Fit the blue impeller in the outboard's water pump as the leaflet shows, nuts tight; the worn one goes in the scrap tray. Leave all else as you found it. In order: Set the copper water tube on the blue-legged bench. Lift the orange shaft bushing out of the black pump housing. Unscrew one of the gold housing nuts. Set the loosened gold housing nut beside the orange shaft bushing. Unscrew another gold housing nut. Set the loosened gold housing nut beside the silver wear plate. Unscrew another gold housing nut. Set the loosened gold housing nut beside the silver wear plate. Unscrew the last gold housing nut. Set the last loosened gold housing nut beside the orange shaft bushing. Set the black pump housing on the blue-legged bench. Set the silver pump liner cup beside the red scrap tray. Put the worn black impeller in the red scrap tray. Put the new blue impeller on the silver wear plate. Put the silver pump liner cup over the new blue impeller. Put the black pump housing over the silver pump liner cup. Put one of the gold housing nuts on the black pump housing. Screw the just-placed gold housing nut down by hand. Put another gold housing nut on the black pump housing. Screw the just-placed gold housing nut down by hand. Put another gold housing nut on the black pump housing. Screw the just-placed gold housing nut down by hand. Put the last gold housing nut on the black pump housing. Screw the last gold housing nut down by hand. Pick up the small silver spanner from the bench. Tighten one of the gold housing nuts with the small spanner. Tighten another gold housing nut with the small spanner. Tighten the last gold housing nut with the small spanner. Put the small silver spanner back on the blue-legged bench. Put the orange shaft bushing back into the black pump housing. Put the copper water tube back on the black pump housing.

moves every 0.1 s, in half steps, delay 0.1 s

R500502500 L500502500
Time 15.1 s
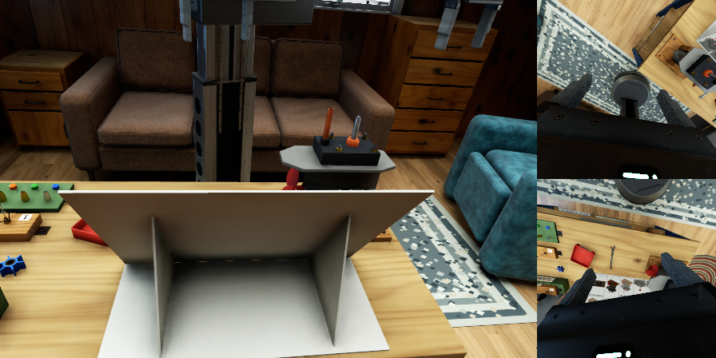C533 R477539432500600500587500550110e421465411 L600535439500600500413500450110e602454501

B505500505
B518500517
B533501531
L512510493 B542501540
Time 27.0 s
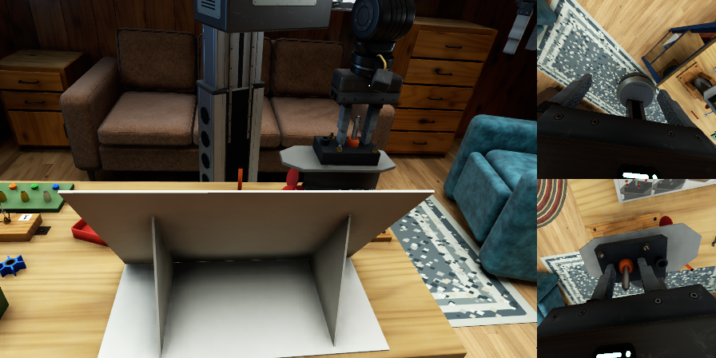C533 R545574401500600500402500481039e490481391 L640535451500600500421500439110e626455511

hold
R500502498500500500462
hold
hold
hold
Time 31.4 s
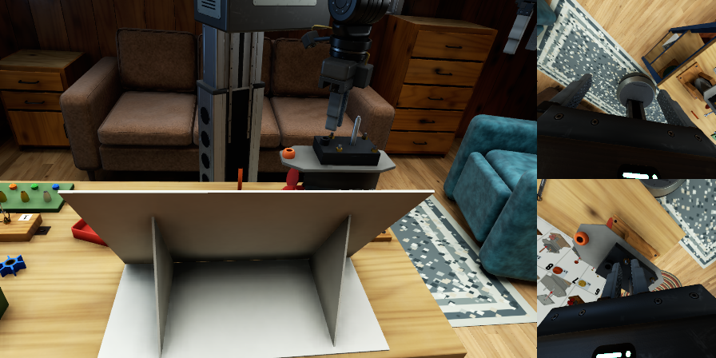C533 R536569406500600500551500586017e482478388 L640535451500600500421500439110e626455511

hold
R500508500500492500500
R500514500500486500500
R500520500500482502500
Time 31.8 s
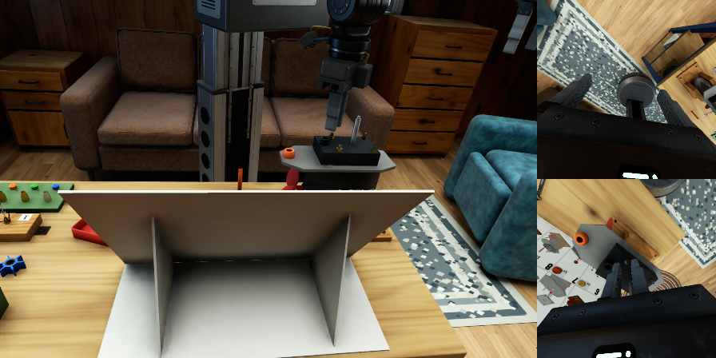C533 R536570406500600500550500587017e482479388 L640535451500600500421500439110e626455511

R500522500500484500500
R500522500500490500500
R500520500500496500500
hold
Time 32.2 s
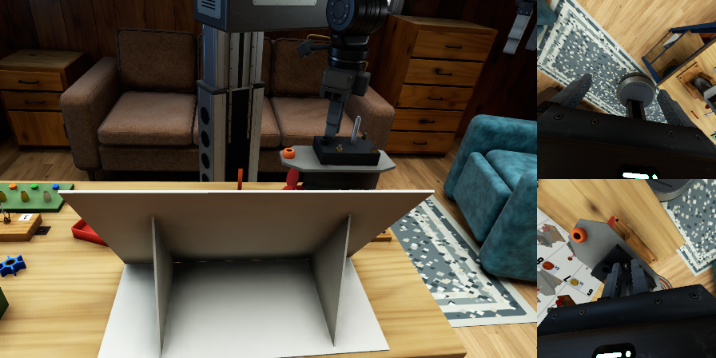C533 R536574406500600500541500591017e483482388 L640535451500600500421500439110e626455511

R500506500
hold
R500502500500500500483
hold
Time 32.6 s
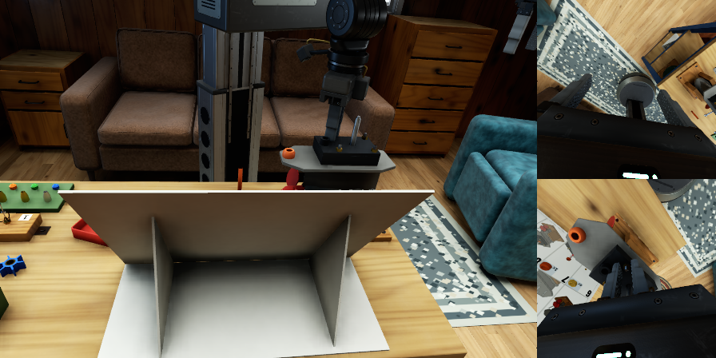C533 R536575406500600500540500592015e484482388 L640535451500600500421500439110e626455511

hold
hold
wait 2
R500502500500454500500
R500502500500406500500e502478506
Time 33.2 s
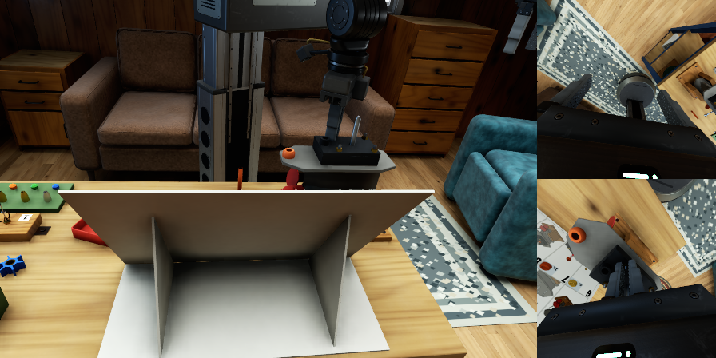C533 R536575406500600500539500592010e484482388 L640535451500600500421500439110e626455511

R500502500500378500500
R500502500500378500500
R500502500500378500500e505476508
R500502500500378500500
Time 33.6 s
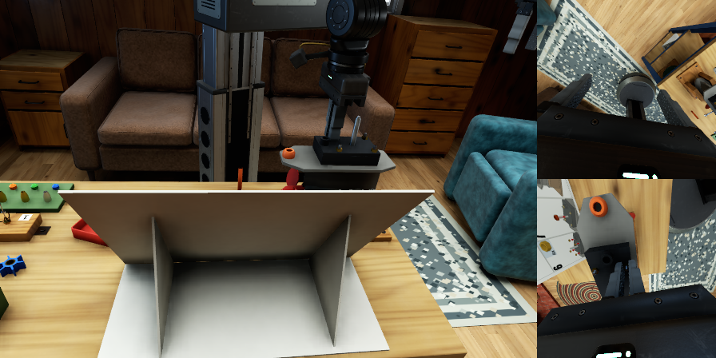C533 R536575406500600500460500592010e485478389 L640535451500600500421500439110e626455511

R500502500500378500500
R500502500500378500500e505474510
R500502500500378500500
R500502500500376500500
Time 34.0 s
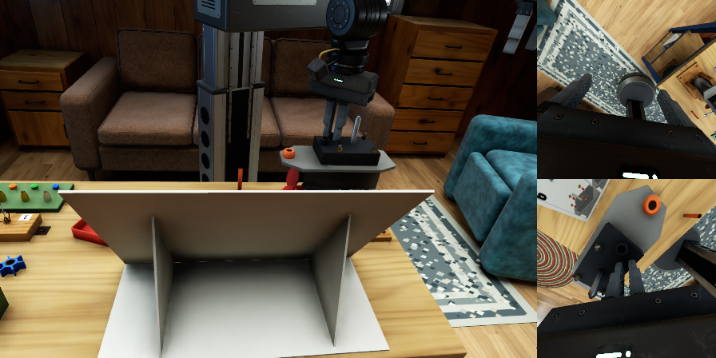C533 R536575406500600500405500531010e486474391 L640535451500600500421500439110e626455511

R500502500500378500500e505474510
R500502500500378500500
R500502500500376500500
R500502500500376500500e496494500
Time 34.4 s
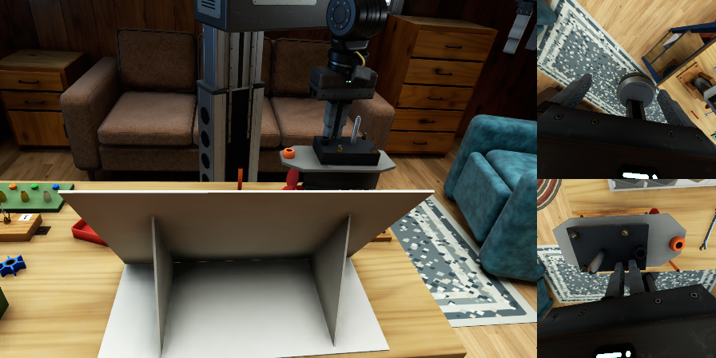C533 R536575406500600500413500450010e488471393 L640535451500600500421500439110e626455511

R500502500500376500500
R498502500502378500500
R498502500502378500500e494496498
R498502500500376500500
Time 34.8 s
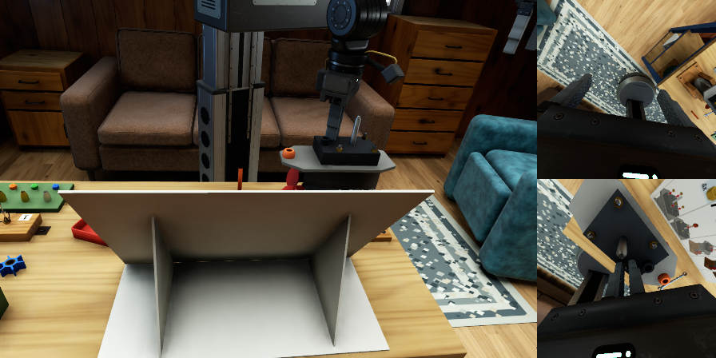C533 R536575406500600500479500402010e487471393 L640535451500600500421500439110e626455511

R500502500500376500500e498496500
R500502500500378500500e498496500
R500502500500378500500
R500502500500378500500e498498500
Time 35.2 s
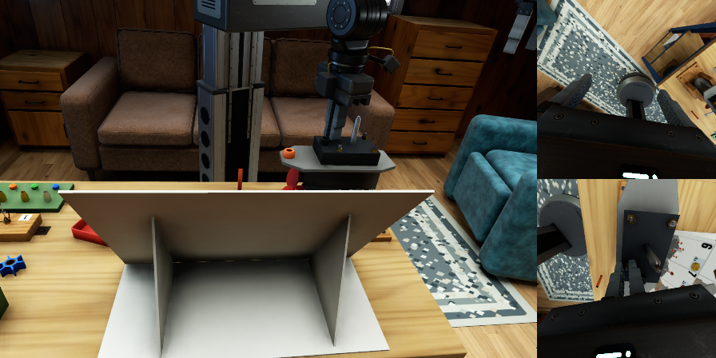C533 R536575406500600500551500414010e487471393 L640535451500600500421500439110e626455511

R500502500500376500500
R498502500502384500510
R498502500502424500508
R498502500500468500500
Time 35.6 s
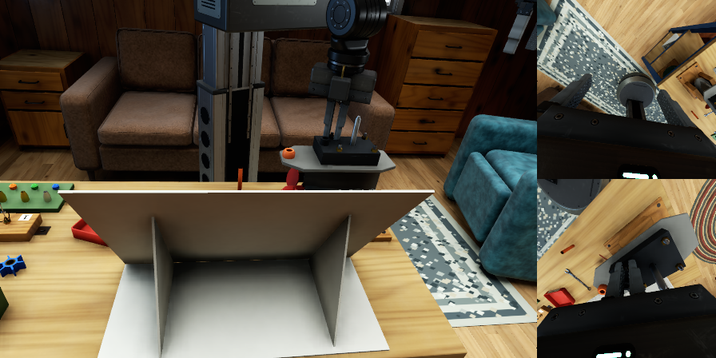C533 R536575406500600500598500479010e487470393 L640535451500600500421500439110e626455511

R500502500
R500502500500508500500
R500502500500548500500
R500502500500594500500
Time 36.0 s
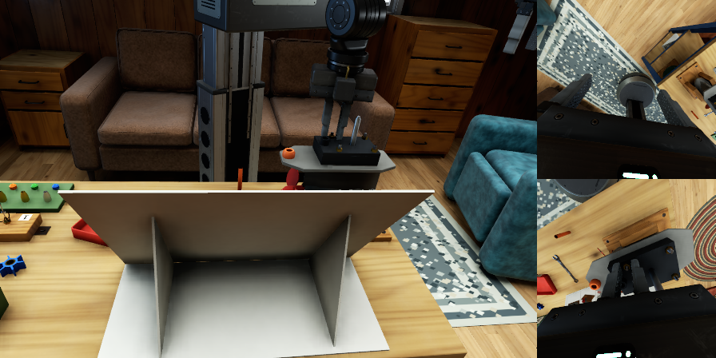C533 R536575406500600500599500489018e487470393 L640535451500600500421500439110e626455511

R500504500500620500500
R500502500500626500500
R500502502500628500500
R500502500500626500500
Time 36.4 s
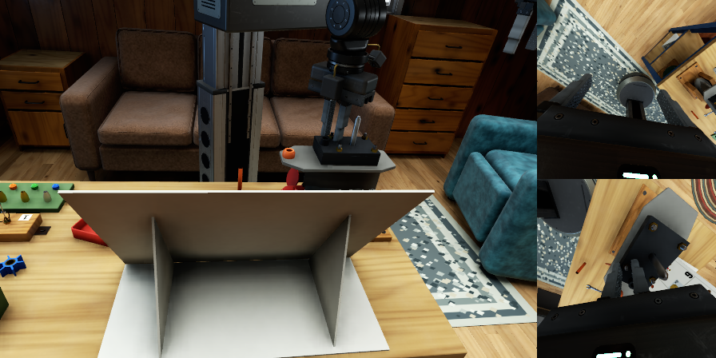C533 R536575406500600500561500421018e485475390 L640535451500600500421500439110e626455511

R500504500500628500500e494510494
R500502500500626500500
R500502500500626500500
R500502500500628500500
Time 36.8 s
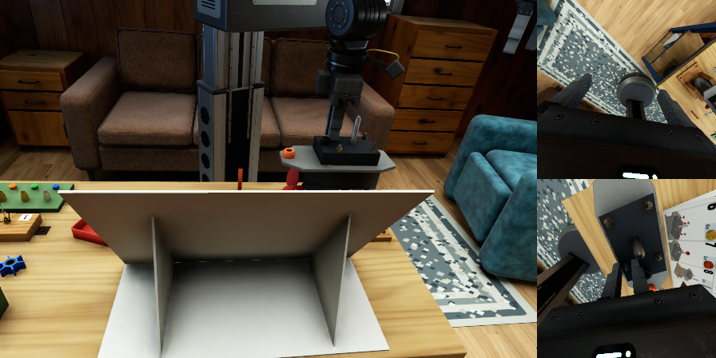C533 R536575406500600500479500402018e484479389 L640535451500600500421500439110e626455511

R500502500500628500500
R500502500500626500500e496510496
R500502500500628502500
R500502500500626502500e500502500
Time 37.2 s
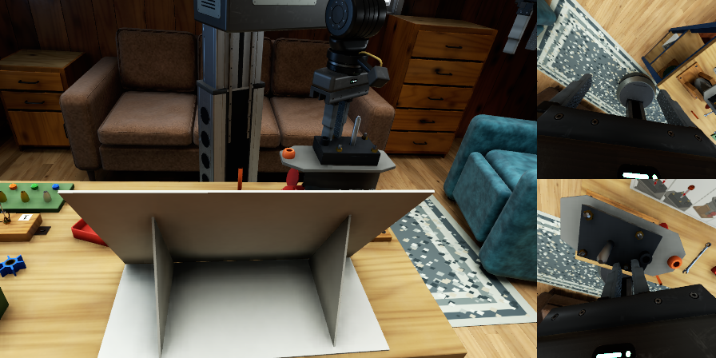C533 R536575406500600500412500453018e483482388 L640535451500600500421500439110e626455511

R500502502500628500500e502488504
R500502502500626500500
R500502502500628500500
R498502500500628500500e500492502
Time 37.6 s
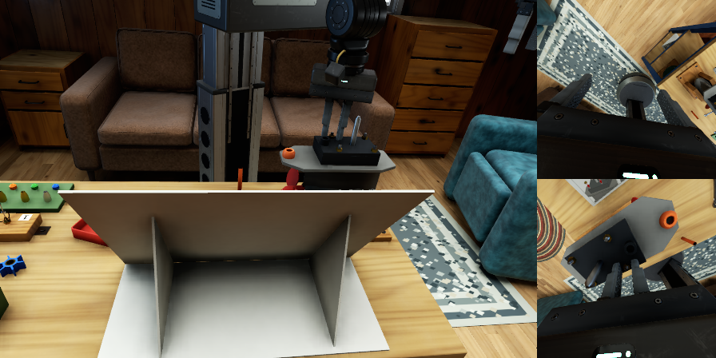C533 R536575406500600500404500528018e483482388 L640535451500600500421500439110e626455511

R498502498500626500500
R500502500500628500500e500492502
R500504502500628500500e502498502
R500502500500626500500e502486504
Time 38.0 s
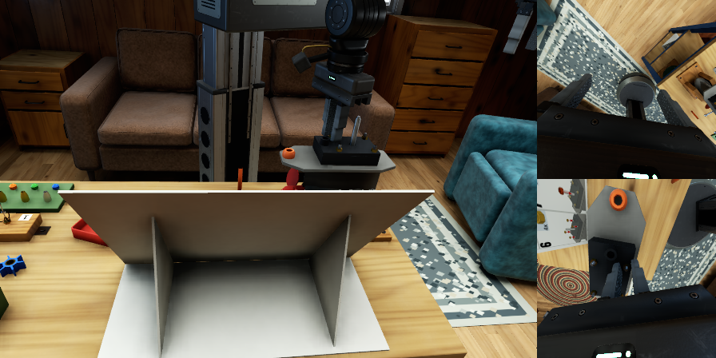C533 R536575406500600500460500592018e483483388 L640535451500600500421500439110e626455511

R500500500500626500500
R500502500500618500483
R500502500500580500500
hold
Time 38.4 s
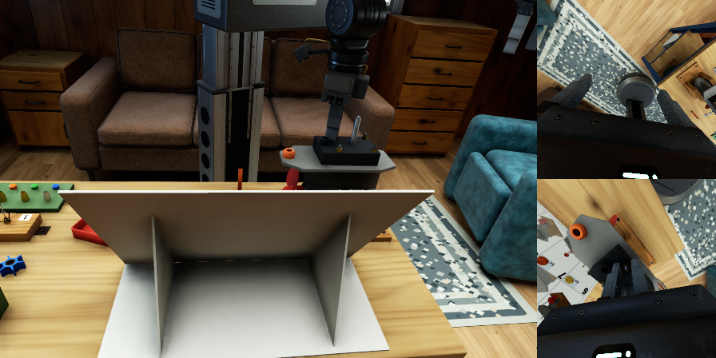C533 R536575406500600500550500587011e483484388 L640535451500600500421500439110e626455511

R500502500500506500500
R500502500502492500500
R500502500500452500500e498482502
R500502500500406500500
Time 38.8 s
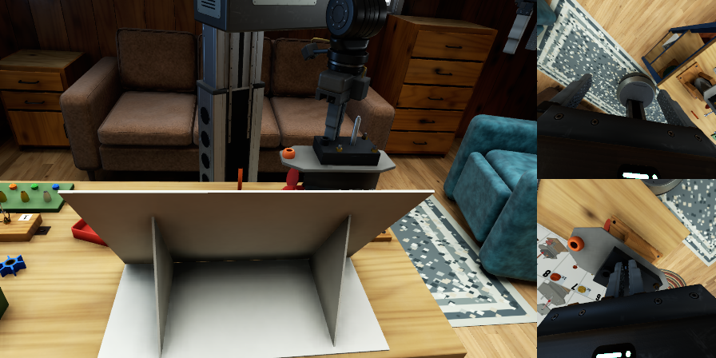C533 R536575406500600500554500584010e483484387 L640535451500600500421500439110e626455511

R500502500500380500500e505472508
R500502500500374500500
R500502500500372500500
R500502500500374500500e505476508
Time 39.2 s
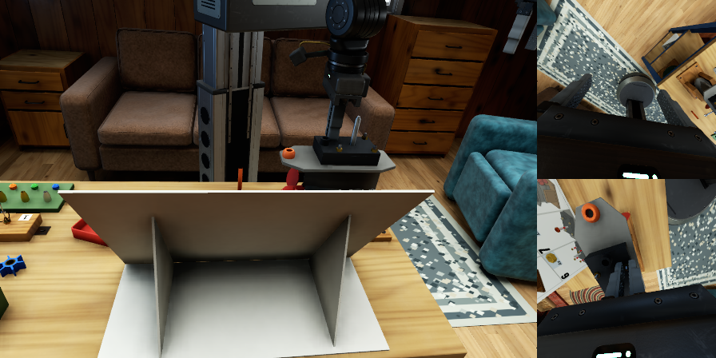C533 R536575406500600500485500599010e484480388 L640535451500600500421500439110e626455511

R500502500500374500500
R500502500500374500500
R500502500500372500500e505472510
R500502500500372500500
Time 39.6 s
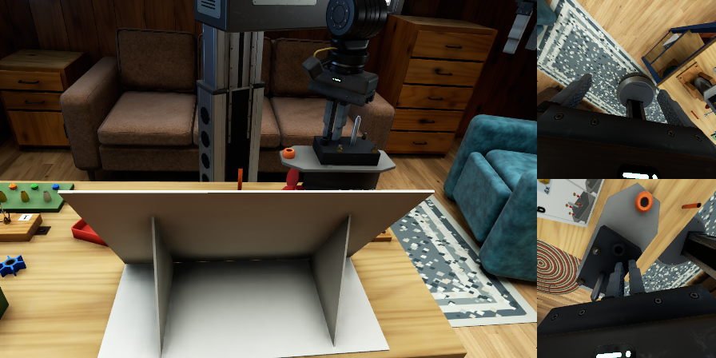C533 R536575406500600500415500552010e485477390 L640535451500600500421500439110e626455511

R500502502500372500500
R500502502500372498500
R500502502500374498500e505472512
R498502502500372500500
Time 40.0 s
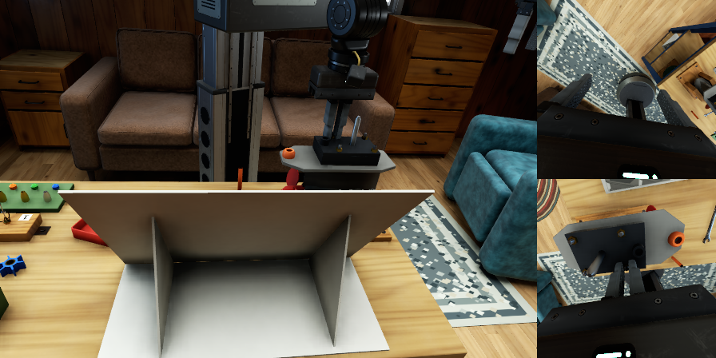C533 R536575406500600500409500458010e486472392 L640535451500600500421500439110e626455511

R498502500500372500500e502486506
R498502500500374500500
R498502500500374500500
R498502500500372500500e496500498
